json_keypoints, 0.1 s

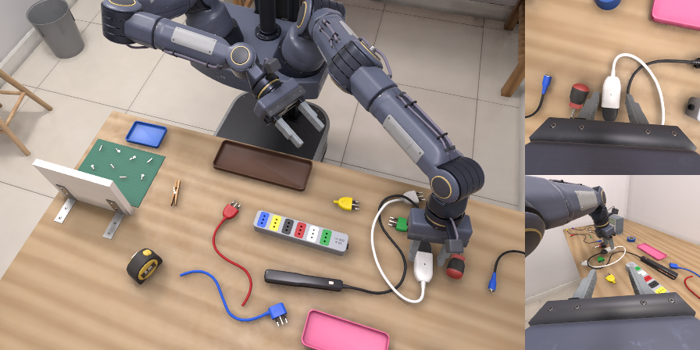R 466 301 173, 41 86 -31, 91 -41 7, 58. L 600 619 47, 28 10 -95, 18 -98 -5, 48. Camera 990 441 891, -46 -23 -86, -38 93 -5
{"right": {"points": [416.6, 198.0, 210.1, 430.8, 316.8, 169.8, 501.9, 284.5, 175.6]}, "left": {"points": [566.7, 607.0, 161.9, 606.5, 585.7, 45.7, 594.1, 652.5, 49.1]}}

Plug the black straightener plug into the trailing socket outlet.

{"right": {"points": [416.4, 198.1, 210.1, 430.6, 316.9, 169.8, 501.7, 284.6, 175.6]}, "left": {"points": [553.8, 599.8, 198.6, 593.6, 578.5, 82.3, 581.2, 645.3, 85.7]}}
